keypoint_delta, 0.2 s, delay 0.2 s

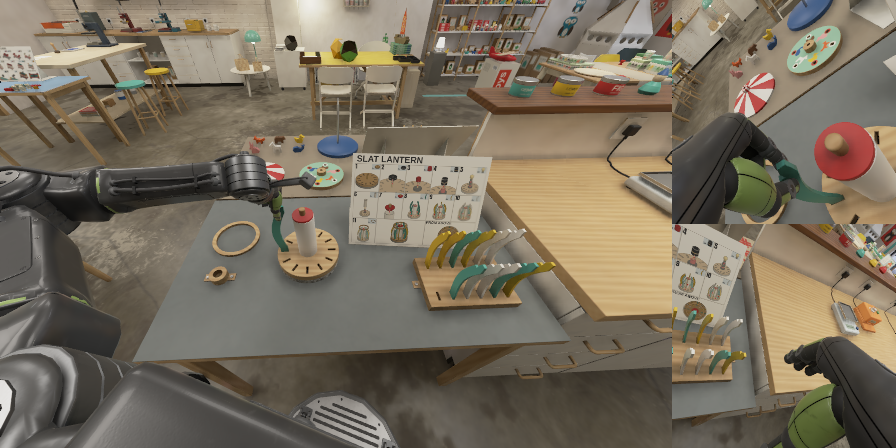R 422 213 133, 1 100 1, 53 -1 85, 96, tips 15 -12 123, 21 106 124, 4 106 125, -13 107 122, -28 104 102. L -155 410 435, -3 100 4, 13 4 -99, 0, tips 15 -39 124, 17 -54 125, 7 -45 62, -10 -43 56, -22 -42 50. Base. Head 17 46. Camera 1409, 0 72 70, 100 0 0

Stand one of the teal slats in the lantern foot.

R500500500 L500509500t502489496i502512495m500500500r500500500l500500500 B500500500 E499500
